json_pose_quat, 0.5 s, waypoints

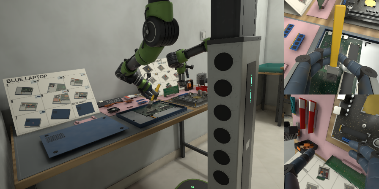R 291 -329 114, 3 -51 -86, -18 84 -50, 74, tips 0 -46 145, 12 45 147, -12 45 147. L 320 3 74, 12 -67 -74, -99 -7 -10, 10, tips 0 20 144, 12 -7 146, -12 -7 146. Base. Camera -352 770 343, 68 -69 -24, -73 -68 -9
{"right": {"position": [0.291, -0.329, 0.114], "rotation": [0.010, 0.093, -0.960, 0.262], "gripper": 0.074, "thumb": [0.000, -0.046, 0.145], "index": [0.012, 0.045, 0.147], "middle": [-0.012, 0.045, 0.147]}, "left": {"position": [0.320, 0.003, 0.074], "rotation": [0.212, 0.670, -0.647, 0.296], "gripper": 0.010, "thumb": [0.000, 0.020, 0.144], "index": [0.012, -0.007, 0.146], "middle": [-0.012, -0.007, 0.146]}, "base": [0.000, 0.000, 0.000]}

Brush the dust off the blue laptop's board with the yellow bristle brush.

{"right": {"thumb": [0.000, -0.047, 0.145]}, "left": {"position": [0.317, -0.046, 0.059], "rotation": [0.209, 0.671, -0.648, 0.294], "gripper": 0.000, "thumb": [0.000, -0.008, 0.130], "index": [0.012, 0.015, 0.133], "middle": [-0.012, 0.012, 0.136]}}
